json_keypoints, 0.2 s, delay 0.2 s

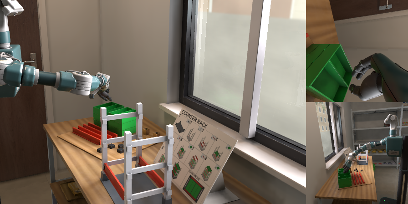R 551 332 179, 56 35 -75, -53 85 0, 17, tips 15 31 125, 24 63 125, 7 63 125, -10 40 66, -21 39 59. Base. Camera 393 -1628 776, 21 93 -30, 98 -21 2
{"arm": {"points": [483.4, 289.6, 268.3, 560.6, 316.4, 178.5, 540.9, 347.9, 178.6], "thumb": [14.9, 30.6, 124.8], "index": [23.9, 62.6, 125.4], "middle": [6.7, 62.9, 125.4], "ring": [-9.7, 40.2, 66.0], "little": [-21.2, 39.1, 59.5]}, "base": [0.0, 0.0, 0.000]}

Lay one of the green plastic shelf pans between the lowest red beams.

{"arm": {"points": [485.7, 295.5, 249.9, 563.3, 324.5, 161.1, 542.6, 355.3, 160.8], "thumb": [15.1, 31.0, 124.3], "index": [23.9, 62.7, 125.4], "middle": [6.6, 62.2, 125.3], "ring": [-9.8, 40.2, 65.8], "little": [-20.7, 39.2, 58.9]}}
